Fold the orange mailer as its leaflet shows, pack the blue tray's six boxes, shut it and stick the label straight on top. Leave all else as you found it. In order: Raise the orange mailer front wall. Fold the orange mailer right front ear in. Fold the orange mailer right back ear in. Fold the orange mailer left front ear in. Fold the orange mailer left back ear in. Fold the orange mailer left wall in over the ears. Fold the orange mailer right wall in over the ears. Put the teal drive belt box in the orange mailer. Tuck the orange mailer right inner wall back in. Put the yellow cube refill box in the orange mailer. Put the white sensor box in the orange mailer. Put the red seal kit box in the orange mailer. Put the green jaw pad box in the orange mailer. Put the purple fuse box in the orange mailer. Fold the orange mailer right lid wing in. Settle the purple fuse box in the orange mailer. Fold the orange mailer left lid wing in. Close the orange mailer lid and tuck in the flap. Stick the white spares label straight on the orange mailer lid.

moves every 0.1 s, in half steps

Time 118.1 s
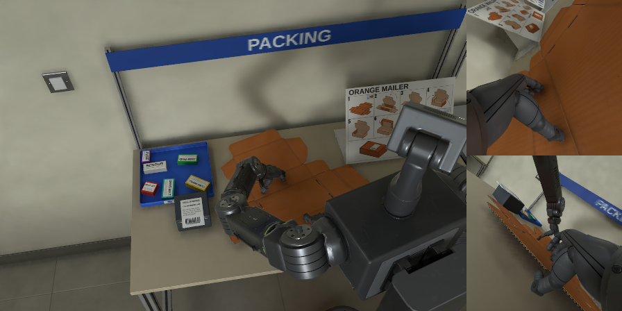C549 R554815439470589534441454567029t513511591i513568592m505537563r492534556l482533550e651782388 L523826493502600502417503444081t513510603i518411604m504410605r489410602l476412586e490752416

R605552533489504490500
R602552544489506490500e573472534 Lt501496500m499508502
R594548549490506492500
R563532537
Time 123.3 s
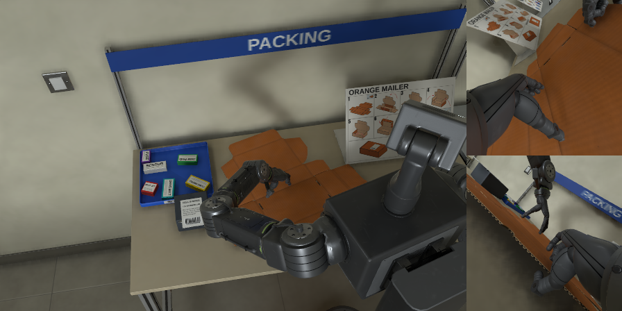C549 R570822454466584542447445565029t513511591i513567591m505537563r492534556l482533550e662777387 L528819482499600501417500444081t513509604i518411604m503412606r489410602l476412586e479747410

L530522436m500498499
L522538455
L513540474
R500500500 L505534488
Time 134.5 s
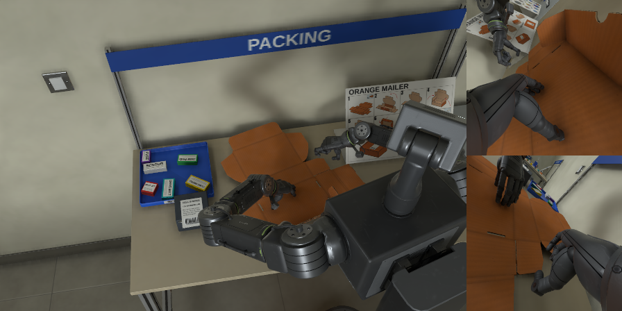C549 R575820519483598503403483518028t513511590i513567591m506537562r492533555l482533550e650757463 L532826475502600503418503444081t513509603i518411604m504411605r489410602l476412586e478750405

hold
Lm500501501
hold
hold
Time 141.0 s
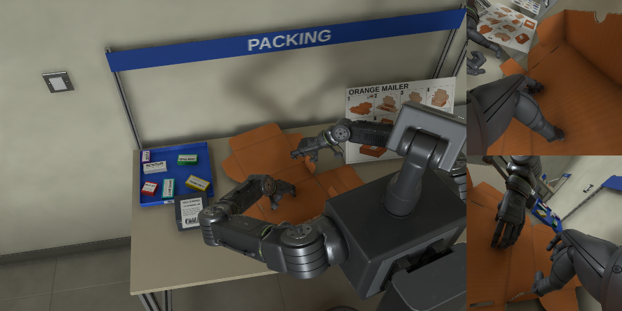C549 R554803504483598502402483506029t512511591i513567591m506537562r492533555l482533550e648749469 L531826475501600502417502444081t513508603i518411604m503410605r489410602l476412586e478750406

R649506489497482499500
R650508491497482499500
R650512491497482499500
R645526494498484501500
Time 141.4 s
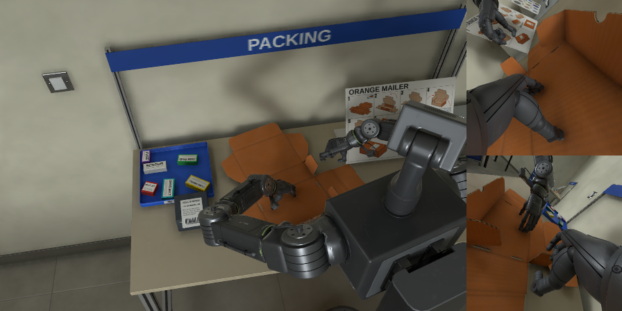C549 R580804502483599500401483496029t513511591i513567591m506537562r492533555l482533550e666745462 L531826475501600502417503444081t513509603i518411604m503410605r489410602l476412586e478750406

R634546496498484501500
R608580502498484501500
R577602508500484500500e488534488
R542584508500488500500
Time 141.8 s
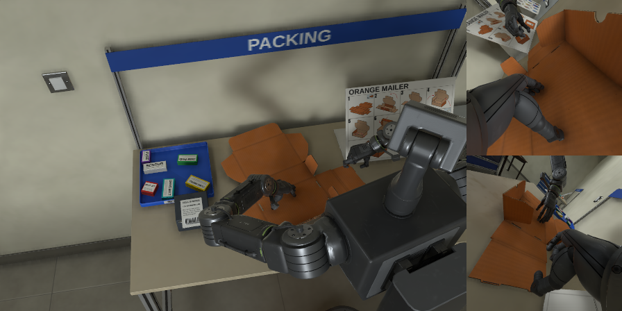C549 R600816501482598498403482487029t513511591i513567591m506537562r492533555l482533550e672747456 L531826475501600503417503444081t513509602i518411604m503410605r489410602l476412586e478750406

R519544505 Lm500501502
hold
hold
Lm499501502
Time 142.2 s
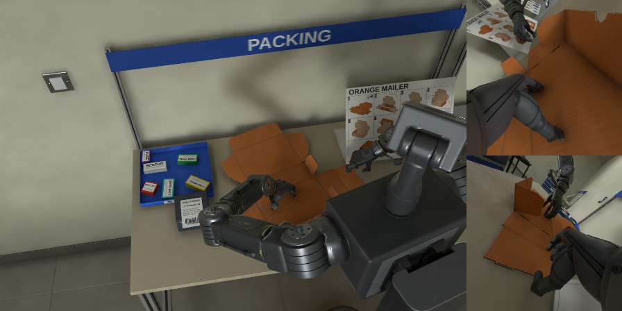C549 R602821502482598498403482484029t513511591i513567591m506537562r492533555l482533550e670749456 L531826475502600503417503444081t513509602i518411604m503410605r489410602l476412586e478750406

hold
hold
hold
hold
R501500502
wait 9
Lm500501501
hold
hold
R497528499501500490500
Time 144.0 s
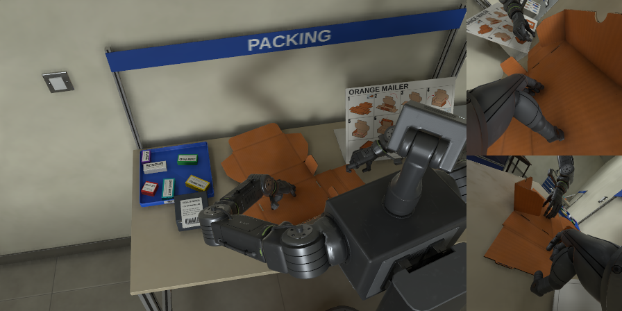C549 R602821502483598498403483484029t513511591i513567591m506537562r492533555l482533550e670749456 L531826475501600502417502444081t513509602i518411604m503410605r489410602l476412586e478750406

R497550499503500482500
R495550499502500483500
R495530496
R490512494 Lm499501502
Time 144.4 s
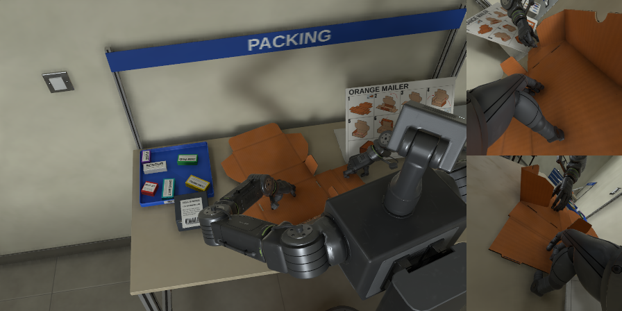C549 R602829502491600498402491484029t513511591i513567591m506537562r492533555l482533550e667752458 L531826475501600502417502444081t513509602i518411604m504410605r489410602l476412586e478750406

R490504494
R488502495
R491502496
Rt499501500
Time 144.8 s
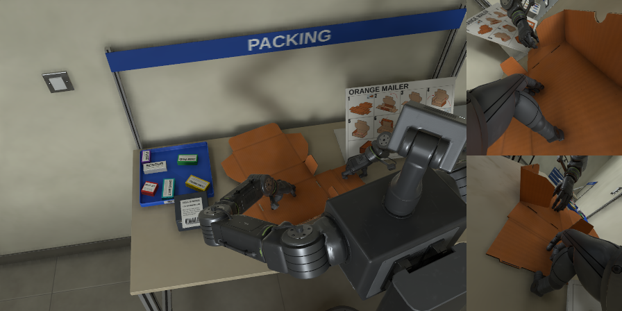C549 R600829501492600499402491484029t513510591i513567591m506537562r492533555l482533550e666752458 L531826475501600502417502444081t513509602i518411604m503410605r489410602l476412586e478750406

Lm500501503
R497498499
R496496500
R496490500499500505500 Lm500501502
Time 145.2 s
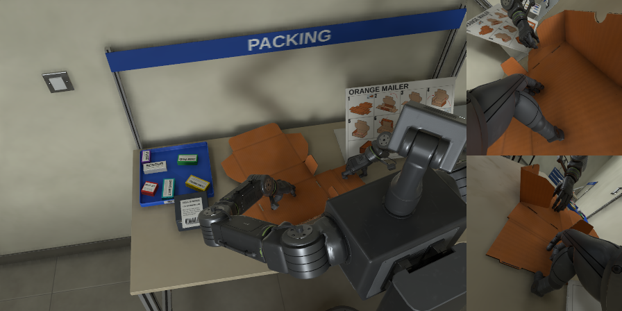C549 R600829501492600499402491484029t513510591i513567591m506537562r492533555l482533550e666752458 L531826475502600503417503444081t513509603i518411604m503411606r489410602l476412586e478750405

R497484499498500513500t500502499
R497478499497500523500
R497472499497502530500
R497468499493500536500t501503498 Lm500500501
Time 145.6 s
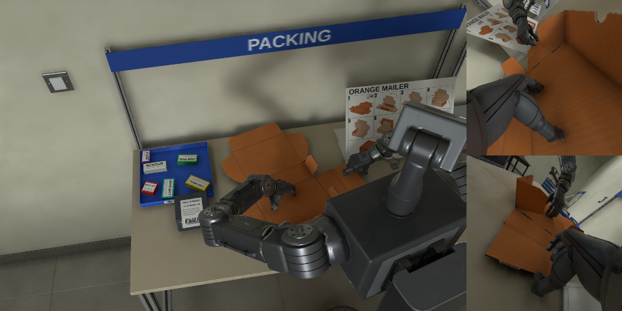C549 R600825501478598497404478485030t512510591i513567591m506537562r492533555l482533550e668752456 L532826475502600503417503444081t513509602i518411604m503411606r489410602l476412586e478750405

R495466496492500542500
R493464495491500544500
R490464494492500546500t501503498
R486462492492500546500
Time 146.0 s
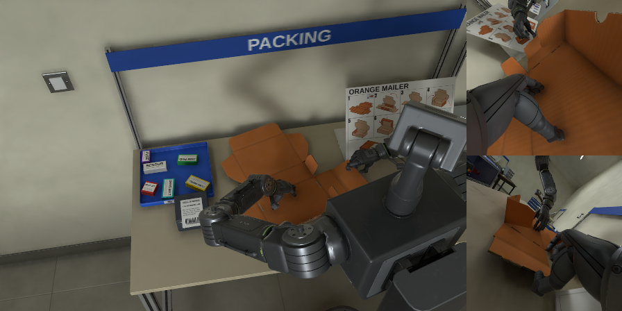C549 R599818500454588493413453486028t513511590i513567591m506537562r492533555l482533550e669755452 L532826475502600503417503444081t513509602i518411604m503411605r489410602l476412586e478750405

R482464492492500546500e488522488
R478466490494500541500 Lm500499501
R474472487494502534500
R468476484497500523500t500499500
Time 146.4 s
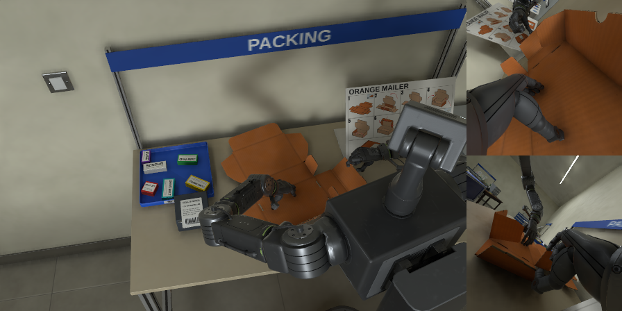C549 R595811499435576490425435488025t513514590i513567591m506537562r492533555l482533550e668759450 L532826475501600502417503444081t513509602i518411604m503411605r489410602l476412586e478750406

R466478485497500511500e496516486 Lt502497501
R474470492500500493500t500498500
R487460498502500480500t500498500
R490448499504500472500t500498500
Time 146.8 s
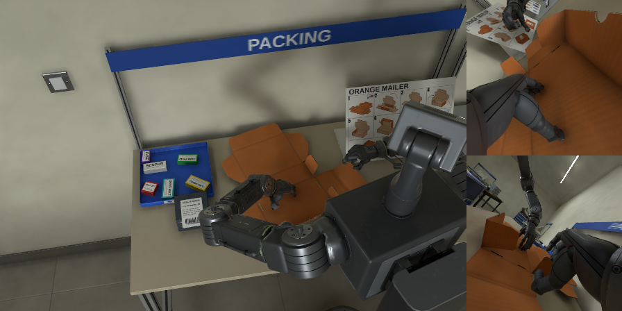C549 R592805497440579490422439488027t513512590i513567591m506537562r492533555l482533550e670758449 L532826475501600502417502444081t513509603i518411604m504411605r489410602l476412586e478750406

R485444495505500469500 Lm500499502
R476446491506500466500t500499500
R472450488505500469500
R479466492504500479500
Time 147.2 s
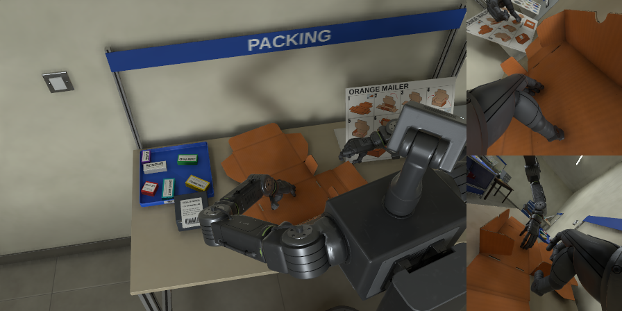C549 R588796496456590493411456486028t513511590i513567591m506537562r492533555l482533550e675748453 L531826475502600502417503444081t513508603i518411604m504410605r489410602l476412586e478750406

hold
Lt502498500
Lm499499501
hold
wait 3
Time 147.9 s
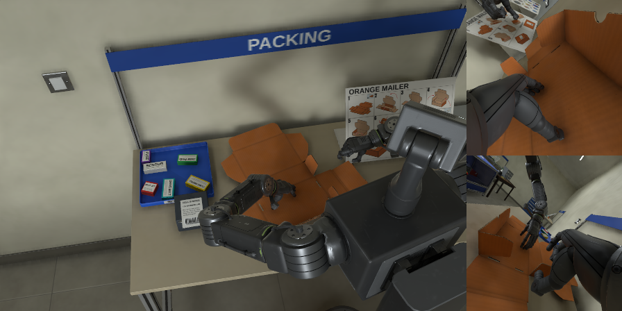C549 R588795495458591494411458486028t513511590i513567591m506537562r492533555l482533550e676747453 L531826475501600502417503444081t513508603i518411604m503410605r489410602l476412586e478750406

hold
Lt503498501
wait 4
Rt500499501i500501502m500500501
Rt501497506i500505508m499501508r500500503
Rt503490511i502513512m498510527r499501520l502497509
Rt500484511i503515510m498534539r498521541l500506530
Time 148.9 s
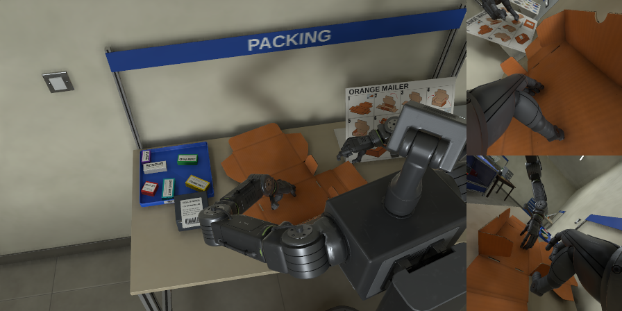C549 R588795495458591494411458486036t514507597i513575600m505538574r491532562l483532552e676747453 L532826475501600502417502444081t513508603i518411604m503411605r489410602l476412586e478750406

Rt500483506i504515504m499545531r498543542l496532539
Rt500488502i503508501m500540515r499552524l493555524
Rt499495500m500523502r500532506l495543507
Rt498498500i501500500m500510500r500515499l498524495
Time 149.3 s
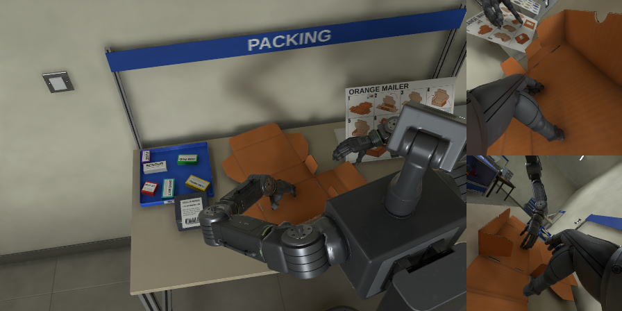C549 R588795495458591494411458486081t514490603i517589604m503585606r490582603l477579590e676747453 L532826475501600502417502444081t513508603i518411604m503410605r489410602l476412586e478750406

Rr500508499l500509496 Lm500498502
Rm500502500
Lt499501501m500500501
Lm500502500
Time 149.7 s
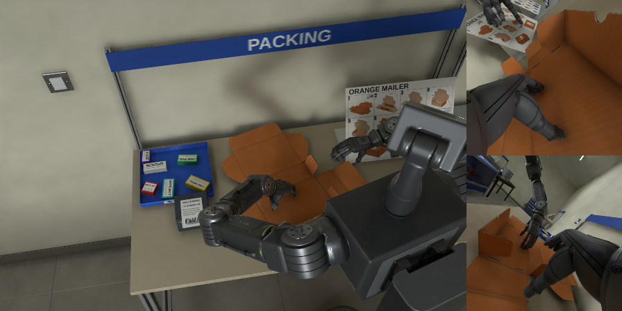C549 R588795495458591494411458486081t512489603i517587605m503590605r490590603l477588586e676747453 L532826475502600502417503444081t513508603i518411604m503411606r489410602l476412586e478750406

Li498500500m500519498r500513501l500504502
Lt500502500i497500500m501542484r500537494l502524506
Li496500500m502551465r502552471l505549493
Li498500500m502537463r502539457l506549469
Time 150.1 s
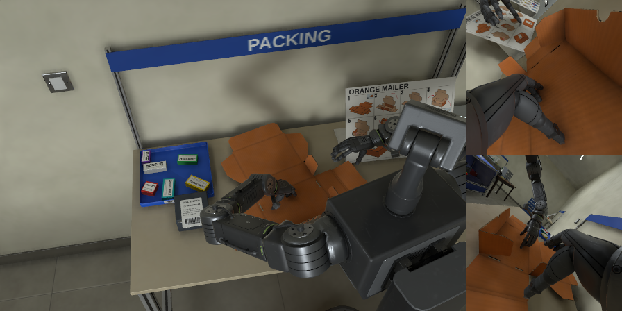C549 R588796496458590494411457486081t512489603i517586605m503590605r490590602l477588586e676747453 L532827476500600501417501444068t512512603i515410604m504452588r489449594l478440591e478750406

Li498501500m501512478r502518464l504527462
Lr501503484l501506472
Li497502500m500501495l500500491
R496498498499500498500 L494514494t501497501i497505501r500500498
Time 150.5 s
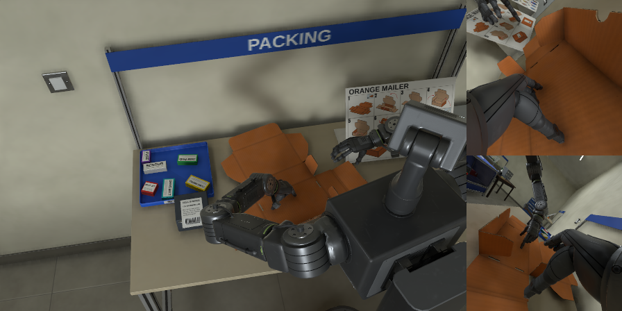C549 R588795496458591494411458486081t512489603i517586605m503590605r490590602l477588586e676747453 L532827475499600500417500444062t512511603i514410603m505463565r492467559l482468552e479750407

R478482485502498487500 L493486488503484498500i497506502m500500497r500500497l500499498
R451464468504496475500 L492448479507464496500t501494502i498505502r500500497
R412468449508492465500 L496412473510448494500t502493502i500505502
R380486438508492463500 L500390468514444492500t501481502i501514503m500500498r500500498l500500498
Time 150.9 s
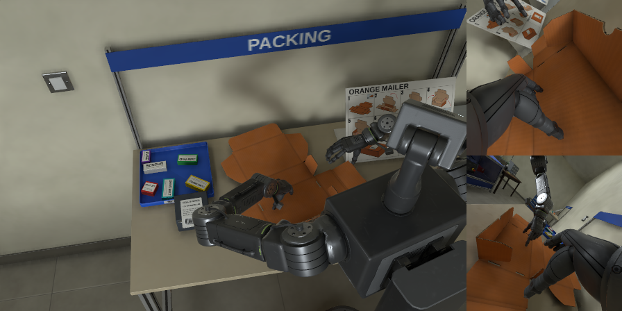C549 R581792492470595494406469483081t512489603i517586605m503590605r490590602l477588586e674744457 L531820473500600503428502431053t512506605i512416605m505463562r492466556l482467550e473747402

R359510434510492462500e391516568 L496404449515442494500t501500500i501500500m501500500r500500499l501500500
R354526437510492462500 L490430427513440495500t500501500i501501500m500500501
R374558446509494467500 L482460406513440495500t500490501i501511501m500500499r500500499l500500499
R401594458507496473500 L479482392513440495500t500501498i500497498m500500501r500500501l500500501
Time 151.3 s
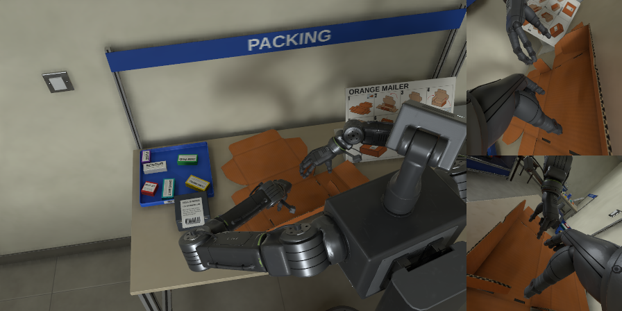C549 R557796481493600498403492477081t512489603i517586605m503590605r490590602l477588586e653748468 L530806462501599511457511411041t513499606i513426608m505463562r492466555l482467550e467750384

R437628472504498484500 L479492385514440496500t500502496i500493497l500500501
R463646480 L481496384514440496500t499506495i499491495m500500501r500500501l500500501
R484620488 L481496388514442496500t499499493i499502489
R496580493 L479498389512442497500t500497494i500502493
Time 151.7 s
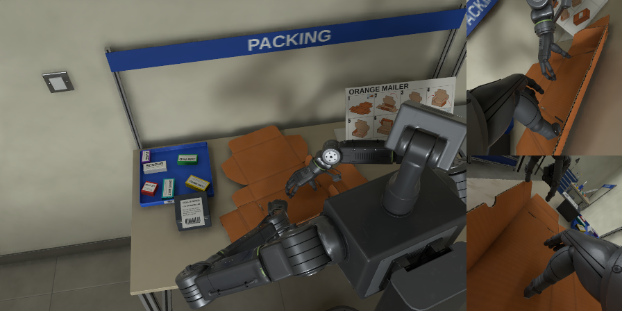C549 R548819478500600499403500476081t512489603i518586605m503590605r490590602l477588586e639757466 L526805442499598520491520402042t512499601i512424603m505463563r492467556l482467550e467756362

R502544499503500501500 L482506390511446496500t500496494i500502494
R503532498 L484516389510450497500t500494497i500503500e516500416
R503526498 L487532394506466499500t500487499i501514498m500500498r500500498l500500498e511488428
R502524499 L487550403503482501500t500499498i500502498m499500500r500499500l501500500e505480441
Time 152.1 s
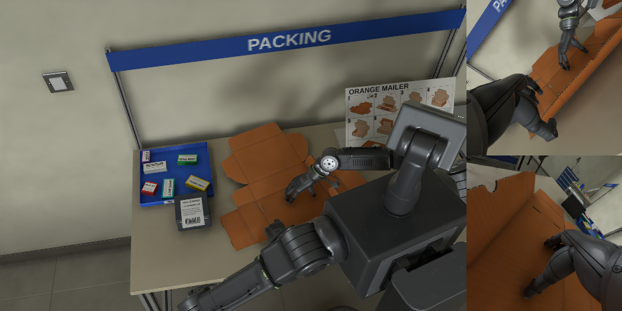C549 R548825477500600500403500476081t512489603i518586605m503590605r490590602l477588586e638760464 L522807424495597525521525406031t512490596i513431598m505463562r492467555l482467550e469755347

R502522499 L488572447t501493499i501507498m500500499r500500499l500500499e508496470
L485590497t502486496i502513496m500500497r500500498l500500498e514520501
Ri500503499 L485572525t500503500i500497499m500500501r500500501l500500501
Ri500504499 L490540522t500500499i500500497m500500499r500500499l501500500
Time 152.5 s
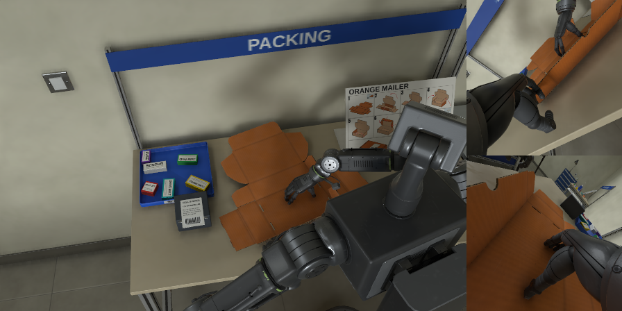C549 R548826477497600501403498476081t512489603i517587605m504590604r490590602l477588586e638761464 L520820419494597525523526406017t514481594i514440594m505463560r492466554l482467549e471756344

Lt499507497i499492497m500500502r500500502l500500502
Rt501501500m499500502 Lt499508499i499492500l500500501
Ri501500500
Rt501502501i500499501m499500503 Li499493502
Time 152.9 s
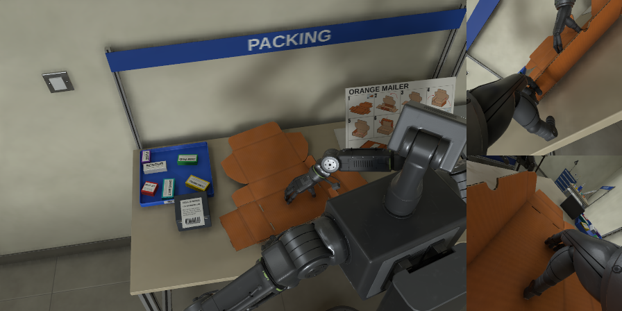C549 R548826477497600501403498476081t513488603i518590604m504589604r490590602l477588586e638761464 L520821420494597525523526406032t512491593i513430594m505463562r492466556l482467550e471757344

hold
Rm499501503 L499500503i500497500
L500502504
Rt500502501m498501502 Li500499500
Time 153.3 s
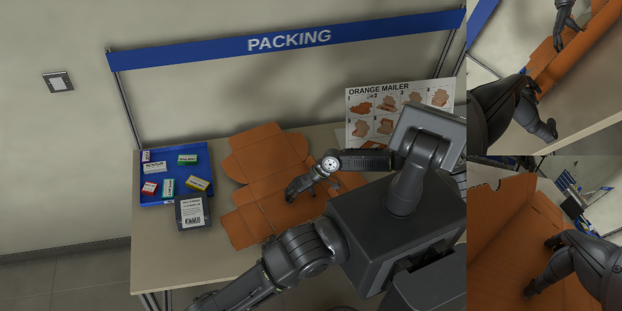C549 R548826478497600501403497476081t513489603i518587605m504589606r490590602l477588586e638761463 L520821420494597525523526406036t512493593i512426594m505463562r492466556l482467550e471757345

hold
Rm498501501 Li500501500
hold
hold
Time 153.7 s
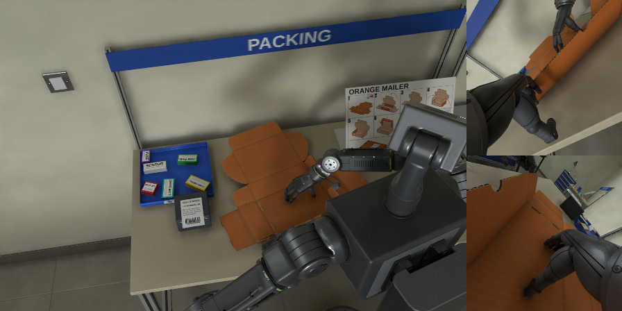C549 R548826477497600501403497476081t512489603i518587605m504589606r490590602l477588586e638761463 L520822420494597525523526406036t512493593i512427594m505463562r492466556l482467550e471757345

Li500501499
L490494515497498499500
Rt501502501 L473482546492498498500i500501500
Rm498502501 L460474574489498497500
